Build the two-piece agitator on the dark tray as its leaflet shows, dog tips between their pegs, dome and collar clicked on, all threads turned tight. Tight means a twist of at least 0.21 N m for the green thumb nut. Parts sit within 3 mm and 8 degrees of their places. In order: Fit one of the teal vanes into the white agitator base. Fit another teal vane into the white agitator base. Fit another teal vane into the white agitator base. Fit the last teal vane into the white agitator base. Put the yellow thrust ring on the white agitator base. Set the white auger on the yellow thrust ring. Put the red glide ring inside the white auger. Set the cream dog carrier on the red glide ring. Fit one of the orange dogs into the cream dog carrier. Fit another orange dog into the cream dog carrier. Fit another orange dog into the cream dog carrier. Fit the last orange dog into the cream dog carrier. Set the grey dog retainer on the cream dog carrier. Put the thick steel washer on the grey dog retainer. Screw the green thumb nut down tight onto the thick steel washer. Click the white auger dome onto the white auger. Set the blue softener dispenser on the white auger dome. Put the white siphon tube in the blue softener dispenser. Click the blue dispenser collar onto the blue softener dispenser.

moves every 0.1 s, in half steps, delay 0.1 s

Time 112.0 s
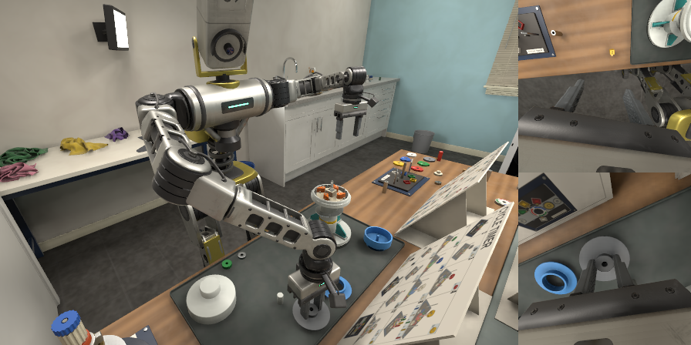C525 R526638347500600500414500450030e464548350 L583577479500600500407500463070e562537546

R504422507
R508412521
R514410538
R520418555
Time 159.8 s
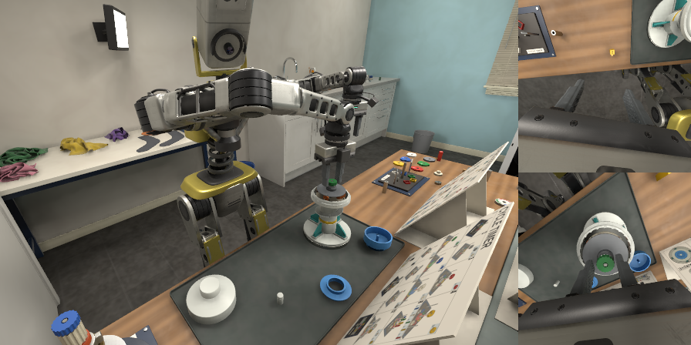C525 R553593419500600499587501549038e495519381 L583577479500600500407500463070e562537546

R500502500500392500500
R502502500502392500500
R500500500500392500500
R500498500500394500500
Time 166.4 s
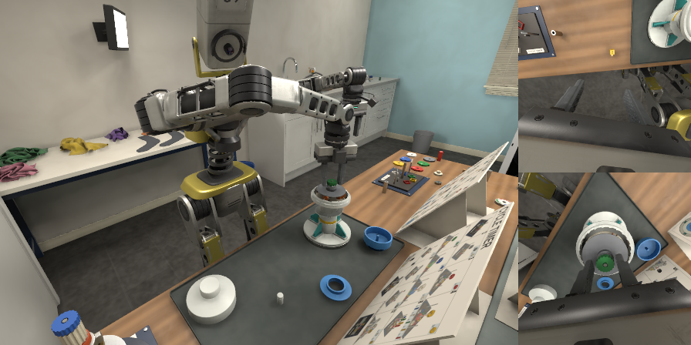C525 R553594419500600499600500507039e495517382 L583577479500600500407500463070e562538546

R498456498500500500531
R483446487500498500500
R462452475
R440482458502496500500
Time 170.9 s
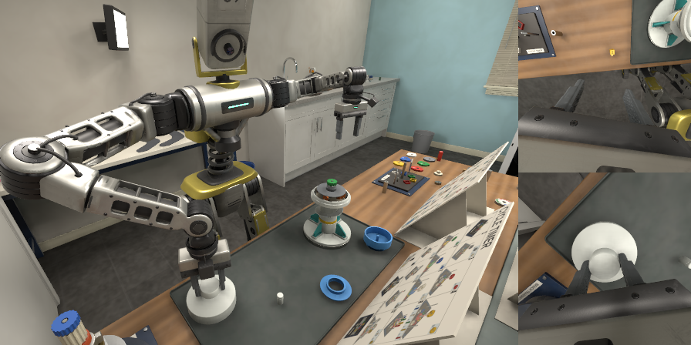C525 R466632357500600500596500526049e404541347 L583577479500600500407500463070e562538546

R507444505
R517424513
R534420524
R555430537e551474481
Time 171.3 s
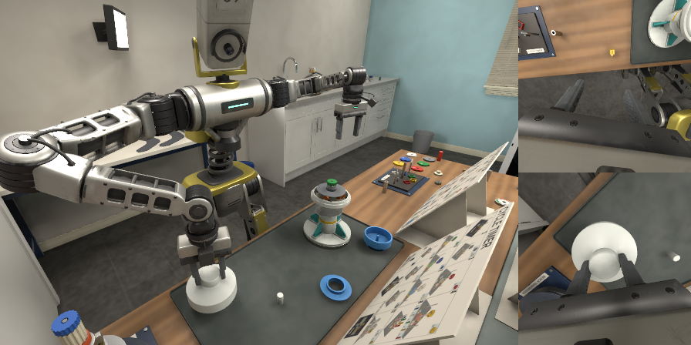C525 R467620358500600500596500526049e401537348 L583577479500600500407500463070e562538546

R570444549e580472473
R577454553
R577460555
R579460555
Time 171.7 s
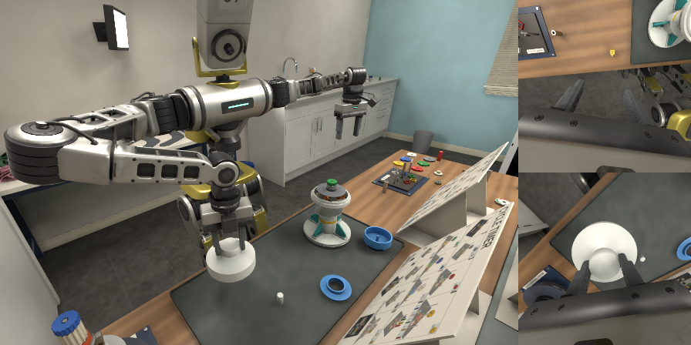C525 R479608366500600500596500526049e417532343 L583577479500600500407500463070e562538546

R579460555
R580460557e601474505
R580460557
R579458555
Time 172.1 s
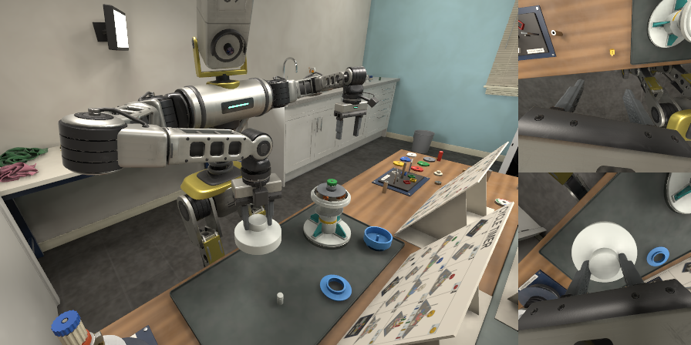C525 R498599380499600500596501526049e439528342 L583577479500600500407500463070e562538546

R579460555
R579460555
R579458555
R579458555
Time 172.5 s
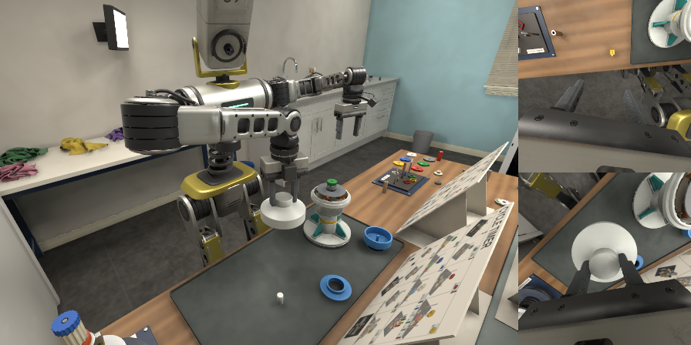C525 R513591391499600500596501526049e460523348 L583577479500600500407500463070e562538546

R579460555
R579460555
R579460555
R577460555
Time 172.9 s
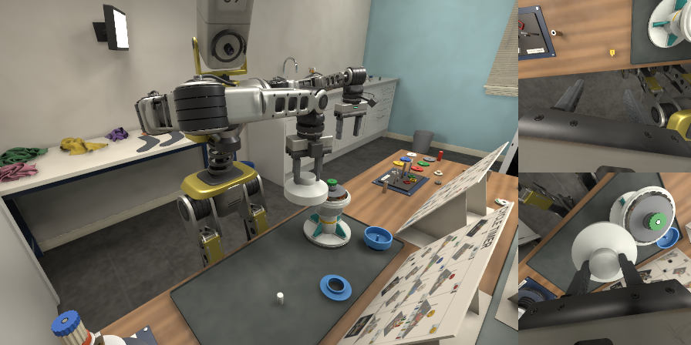C525 R533581404499600500596501526049e477520359 L583577479500600500407500463070e562538546

R577468553
R574480552
R557502539
R531528520
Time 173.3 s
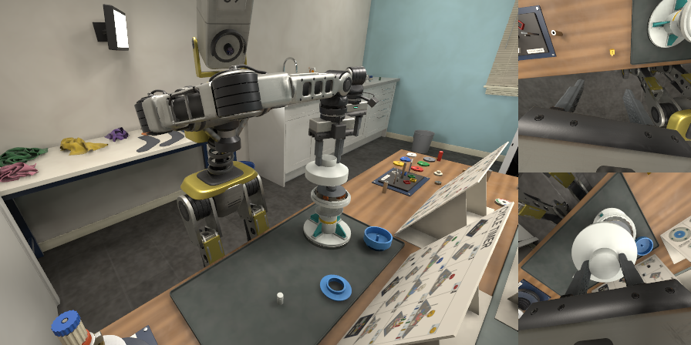C525 R549574416499600500596501526049e491518374 L583577479500600500407500463070e562538546

R511534506
hold
R500504500
hold
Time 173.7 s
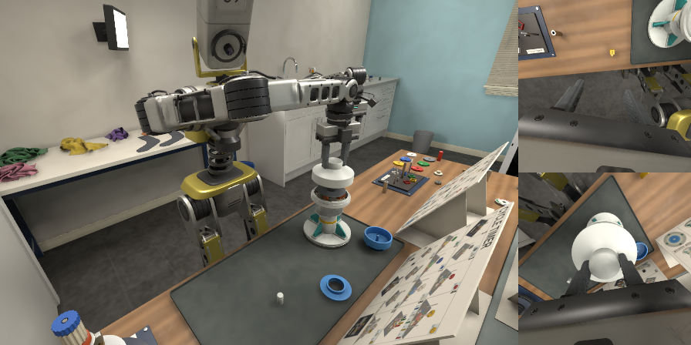C525 R553579419500600500596500526049e494521378 L583577479500600500407500463070e562538546

hold
R500514498
R502528498500502500500
R502542500
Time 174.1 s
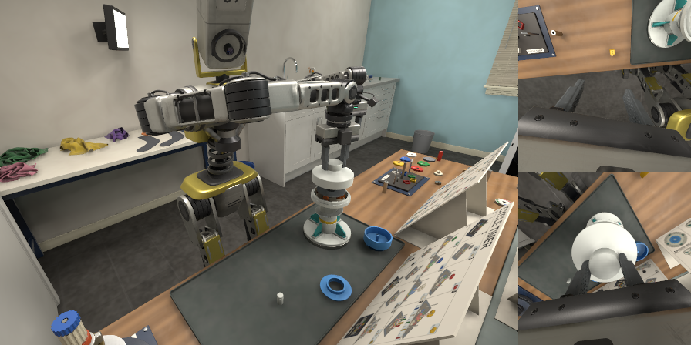C525 R553581419500600500596500526049e494521378 L583577479500600500407500463070e562538546

R500548500
R498540500
R500526500
R500518500
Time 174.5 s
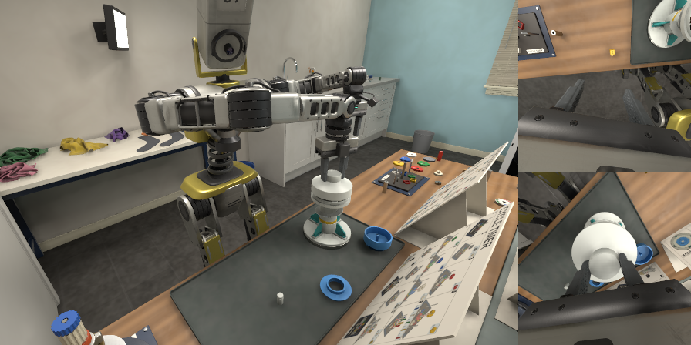C525 R554590419500600500597500526049e495526377 L583577479500600500407500463070e562538546

R500514500
R500512500
R500512500
R500514500498500500500
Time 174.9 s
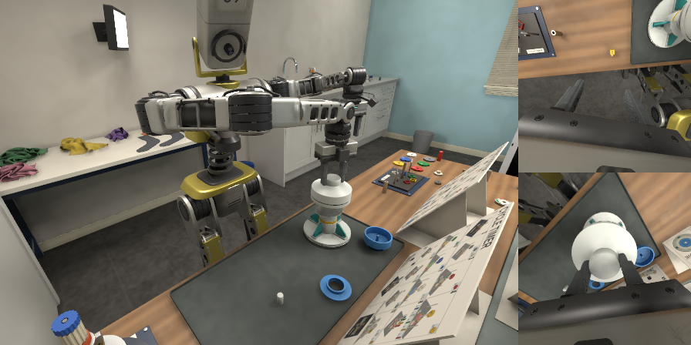C525 R554592419500600500597500526049e495528377 L583577479500600500407500463070e562538546

R500516500
R500522500
R500528500
R500528498
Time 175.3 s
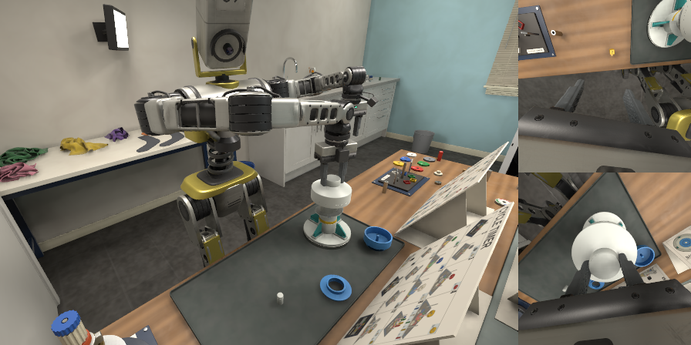C525 R554593419500600499597500526049e495528378 L583577479500600500407500463070e562538546

R500526498
R500518498
R500510498
R500502498
R500494498
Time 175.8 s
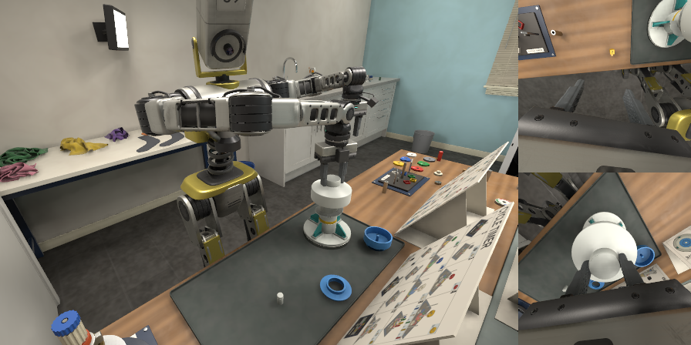C525 R554593419500600499597500526049e495528378 L583577479500600500407500463070e562538546

R500492498
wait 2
R500496500
R500500500500500500513
hold
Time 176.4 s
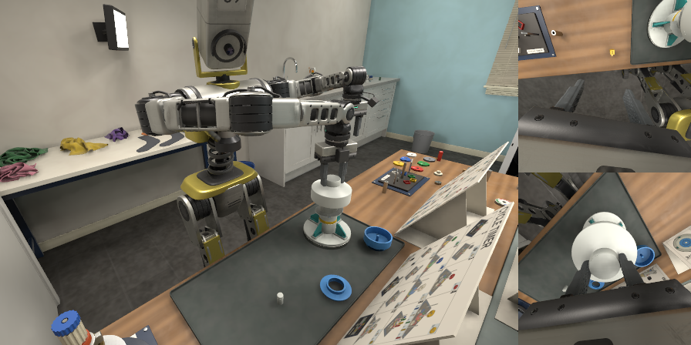C525 R554593419500600499597500526049e495528378 L583577479500600500407500463070e562538546

hold
hold
R498498500 L501502496500500500532
R498480500 L502512479500498500500
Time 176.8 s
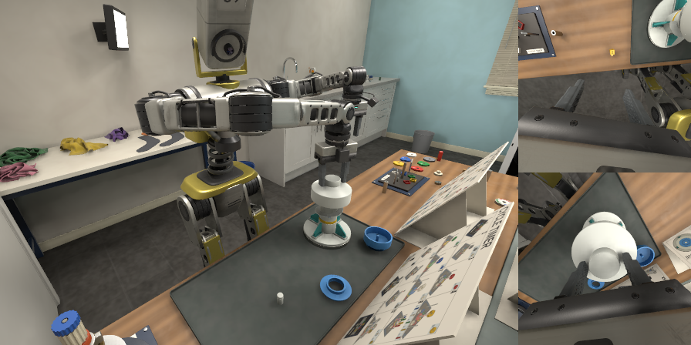C525 R554593419500600499597500526062e495528378 L583577479500600500407500463070e562538546

R498458498500500500508 L503524458
R492440493 L506536433500496500500
R479434488500502500500 L509544416
R451452472500506500500 L509548406500494498500
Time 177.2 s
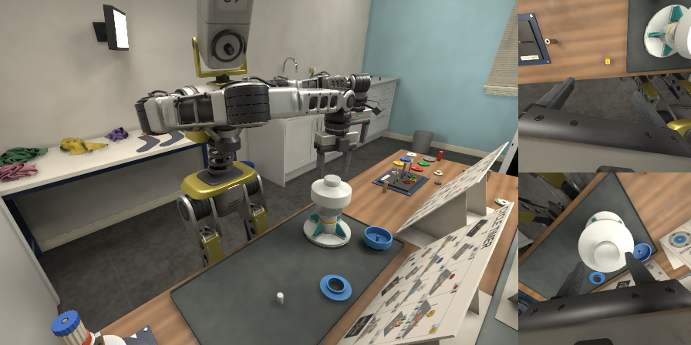C525 R552583418500600499597500526070e494523377 L584583468500600500408500461102e569536540

R421476455500510500500 L508552404500494498500
R407490446500510502500 L508552402498494500500
R406496444500510502500 L508552402498494500500e549502406
R406500444500512502500 L508552402
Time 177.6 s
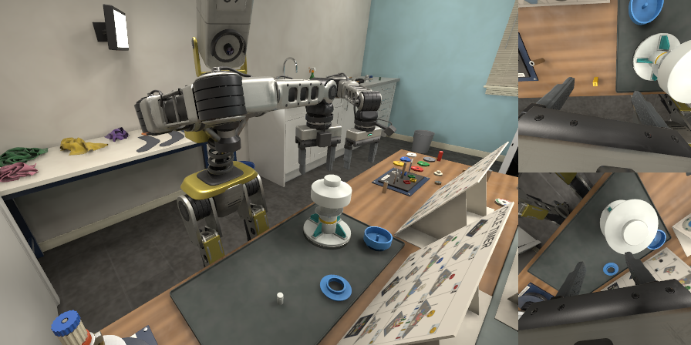C525 R536578408500600499598500519070e482518364 L586595447500600501410500457102e583536522

R404500445500512502500 L510550402500494498500
R404500445500510502500 L508552402
R405500447500510502500 L510552402498494498500
R407500448500510502500 L510552404498494498500
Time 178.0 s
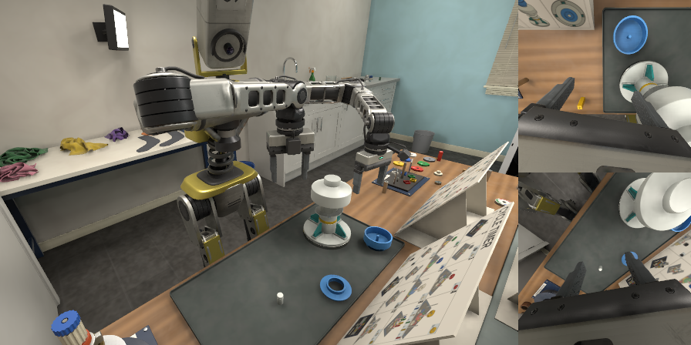C525 R515577396500600500599500511070e463516351 L588606426500600501411501454102e590538499

R414500451500510502500 L509552406498494500500
R432500459500508502500e414498481 L508558414498496500500
R451500472500506502500 L509566428498496498500
R474500485 L507562456
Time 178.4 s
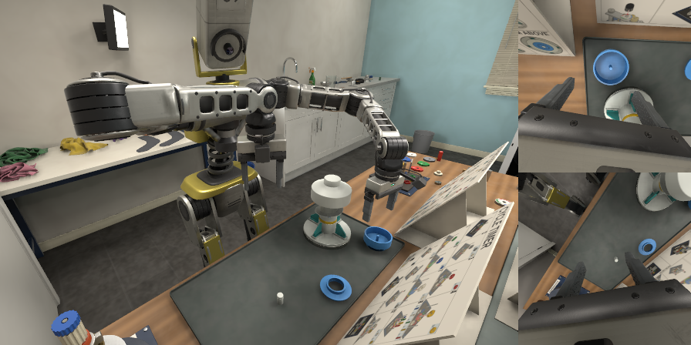C525 R499577387500600500600500504070e442517344 L589619407500600501413500450102e590545479

L504550481
L503528493
L502510500500500500500
hold
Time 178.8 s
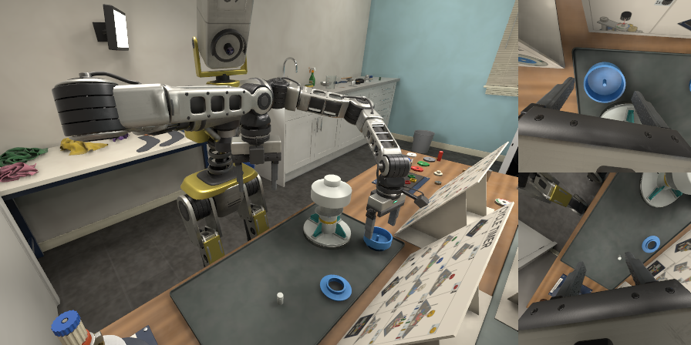C525 R497577386500600500600500504070e438517344 L590628403500600500414500450102e587550471

hold
L498512500e500498498
L498524502498500500500
L498528500
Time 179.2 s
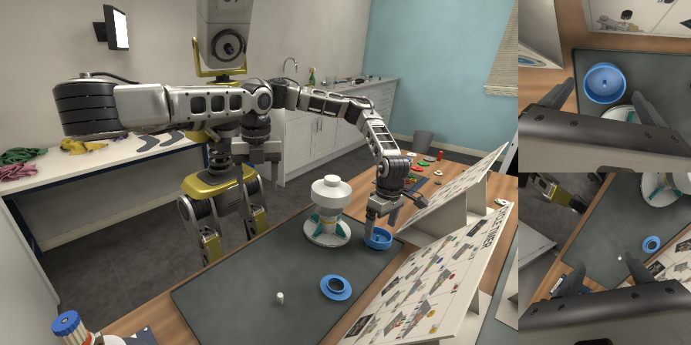C525 R497577386499600500600501503070e438517344 L589629403500600500414500450102e587550471

L500528502
L500526500
L500524500
hold
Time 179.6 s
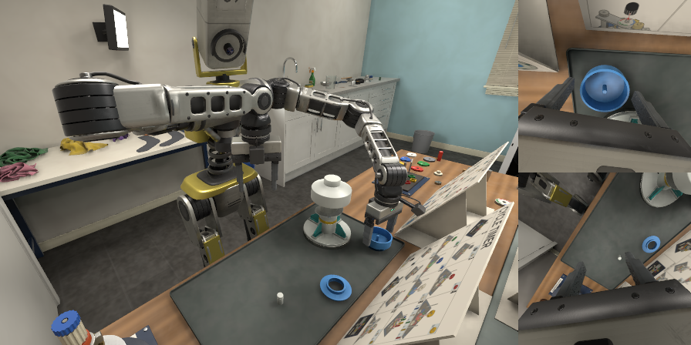C525 R497577386500600500600501503070e438517344 L590635403500600500414500450102e587553470

L500504500
hold
L500500500500500500460
L500500500500500500460
L500500500500500500460
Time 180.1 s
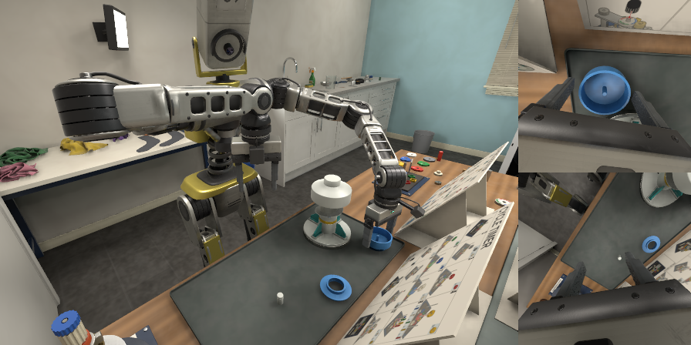C525 R497577386500600500600500504070e438517344 L589636403500600500414500450100e586554470

L500500500500500500490
L500488500500500500490
L500468500500500500490
L500442500
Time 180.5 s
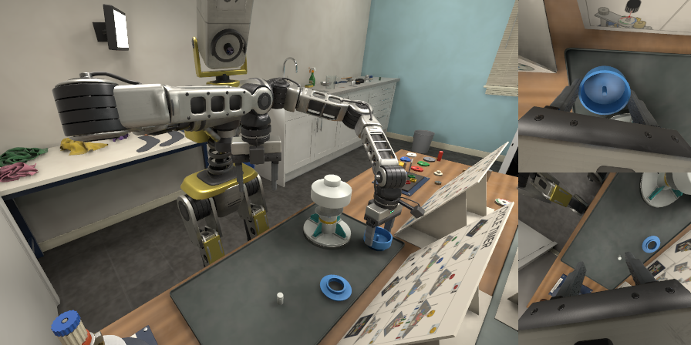C525 R497577386499600500600501504070e438517344 L589636403500600500414500450078e586553470

L498418500
L497402503
L493398504
L489398504
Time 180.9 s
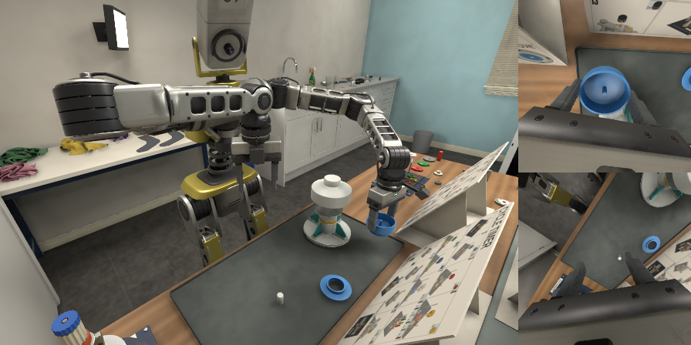C525 R497577386499600500600501504070e438517344 L589622403500600499414500450078e589546473

L485396507
L478398511e505452515
L468402515
L455410520
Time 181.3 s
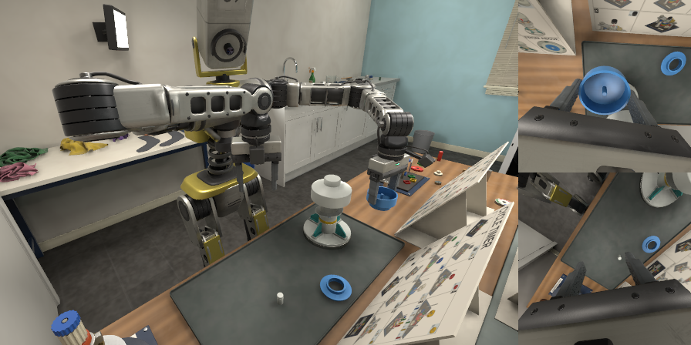C525 R497577386499600500600501503070e438517344 L586596405500600499414500450078e590536477

L442422527
L427440534
L414460539
L410476540
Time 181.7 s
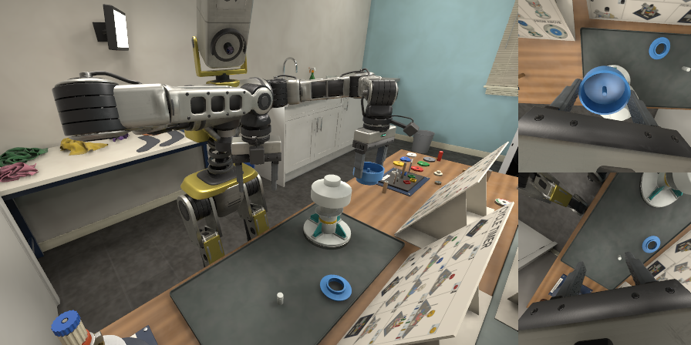C525 R497577386499600500600501503070e438517344 L573579410500600499414500450078e590529481

L412486539
L431504531e497492497
L461526517
R500500500 L483530506
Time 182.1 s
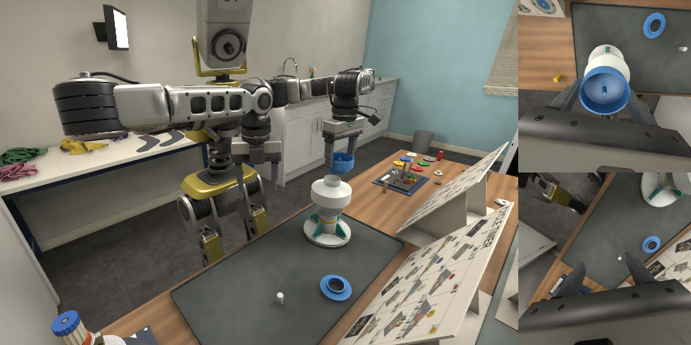C525 R497577386499600500600501503070e438517344 L557576418501600499414500450078e590527482

L494518501
hold
hold
hold
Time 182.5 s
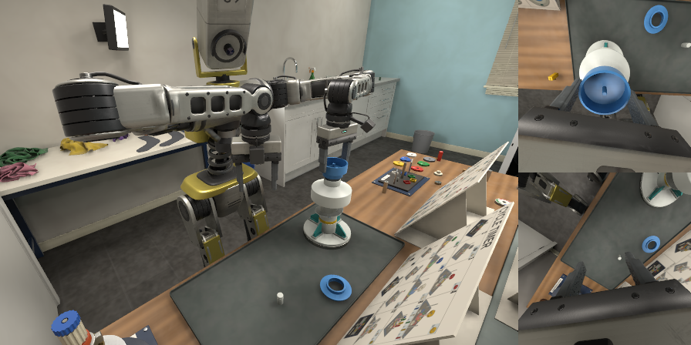C525 R497577386500600500600500504070e438517344 L554580419500600500414500450078e590528481

L502506498
L502512498498500500500
L502514498
L502512500
L500510500
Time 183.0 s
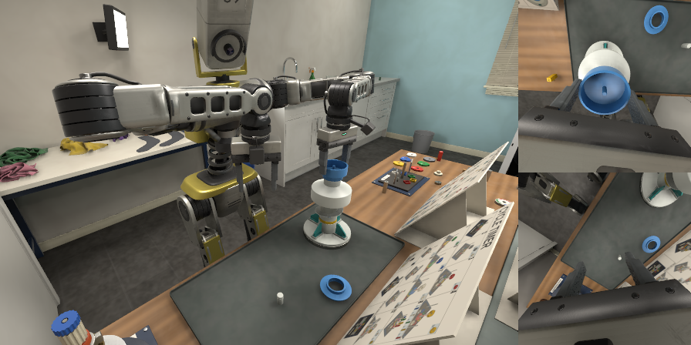C525 R497577386500600500600500503070e438517344 L554582419500600499414499450078e590530482

L500510500
L500512500
L500514500
L500510500
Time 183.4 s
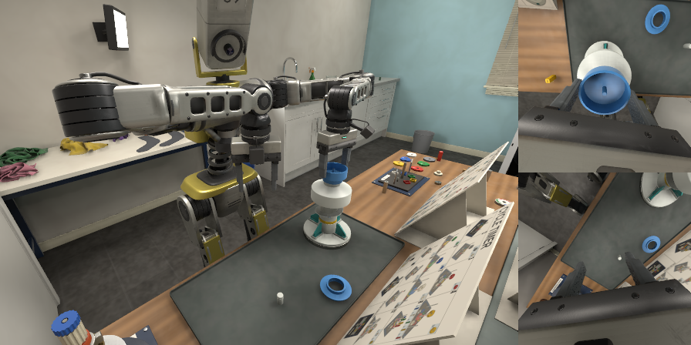C525 R497577386500600500600500503070e438517344 L554585419500600499414499450078e590531482

hold
hold
R485500487500504500500 L500502500500500500516
R467500472500510500500 L500500500
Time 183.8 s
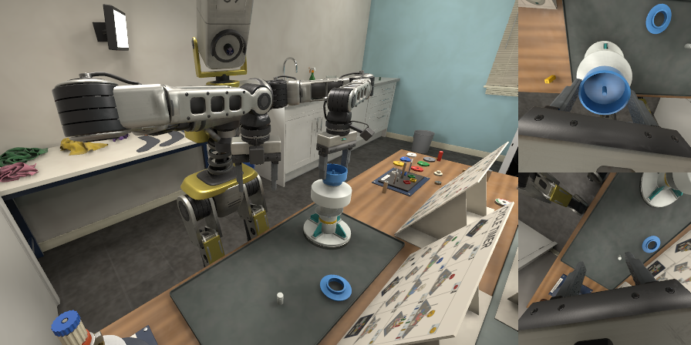C525 R496577385500600500600500503070e438517344 L554586419500600499414499450078e590531482

R450500457500514500500 L500482500
R438500448500516500500 L498458498500500500460
R430500441500518500500 L497440497500500498460
R427500438500520500500 L492438490500500500460
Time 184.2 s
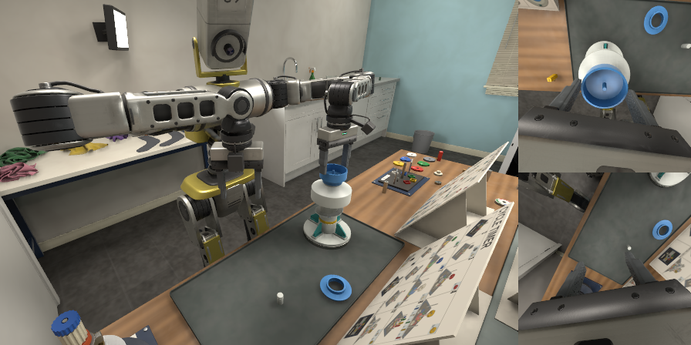C525 R485577376500600500600500492070e423520343 L554580419500600499414499450078e590529482

R425500436498520500500 L474464463500500500490
R425500438498520500500 L453496434500500500490e484486417
R425502436500520502500 L444520420500500500490e475494401
R427500436500520502500 L444532418e469504402
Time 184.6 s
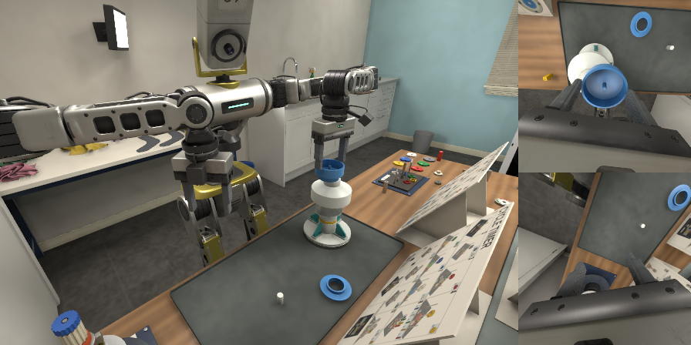C525 R469577362500600500597500477070e400526349 L547574409500600499414500450078e588525471

R430500441500520500500 L442538420500500500500
R435500446498518500500 L442536420
R448500458498514502500 L442536418
R465500471500510502500 L444538418
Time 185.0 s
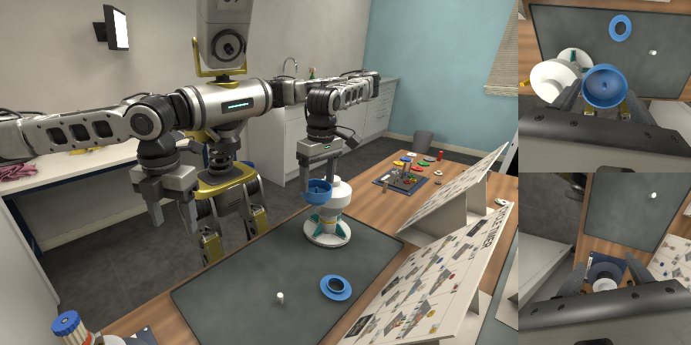C525 R455577351500600500594500465070e384532358 L536581393501600500414500450078e580527450

R482500483 L444540420
L445542422
R500500500498500500500 L447546423
L450556427
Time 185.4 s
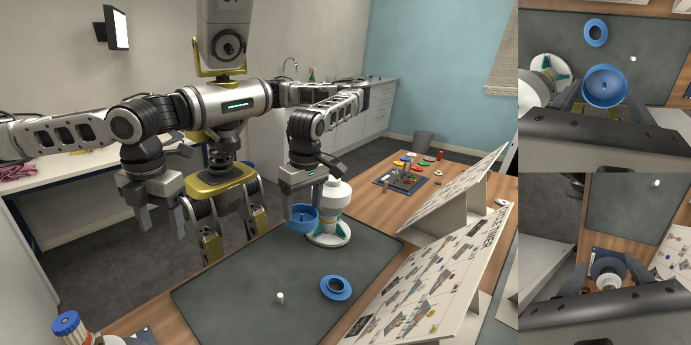C525 R451577347500600500592501461070e381533361 L522591374501600500414500450078e567531433

L455568434
L461576441
L467586452
L476594462
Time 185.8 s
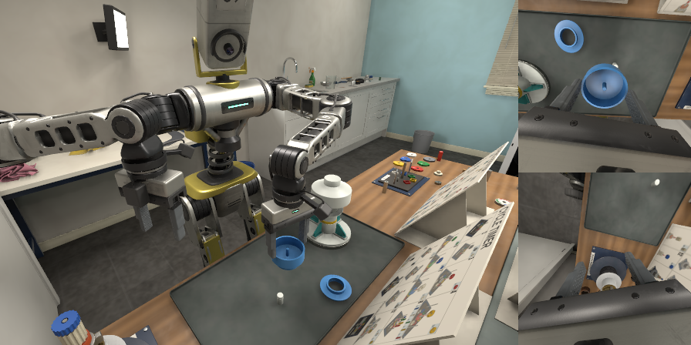C525 R451577347499600500592500461070e381533361 L512606360500600500414500450078e551540422

L484596473500500500500
L490592482
L496576491
L500556498
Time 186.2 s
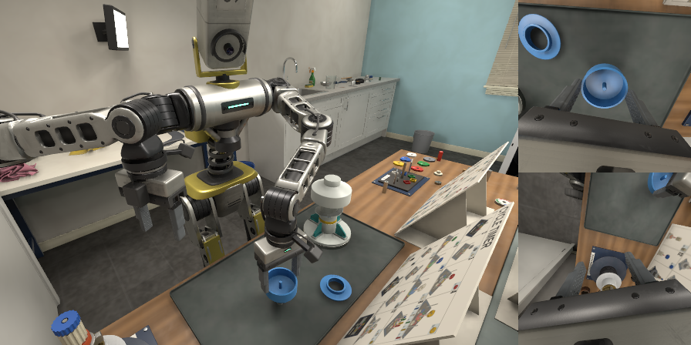C525 R451577347499600500592500461070e381533361 L509624355500600501414501449078e539551418

L502530502
hold
L502522502
hold
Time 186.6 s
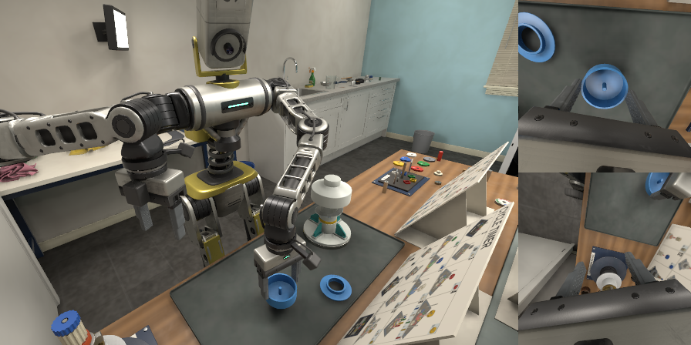C525 R451577347500600499592500461070e381533361 L509628355501600499414500449078e536554418

hold
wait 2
R501500496
R501500494
hold
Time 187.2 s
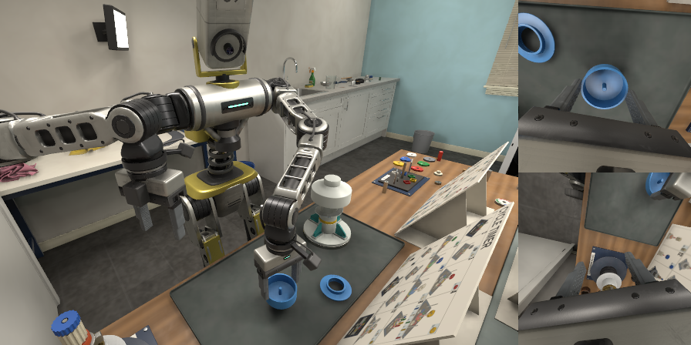C525 R451577347500600500592500461070e381533361 L509628355501600499414500449078e536554418

R502502498
hold
hold
L501500504
L501476504
